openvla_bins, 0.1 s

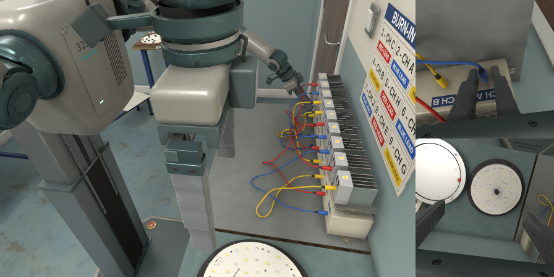R 11 58 322, 9 78 62, 21 -63 75, 128. L 456 -152 1202, 65 67 35, 24 -63 74, 22. Base. Camera 720, -9 -78 -62

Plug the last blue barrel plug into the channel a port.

128 128 128 128 128 128 255 125 125 126 128 128 128 44 128 128 128
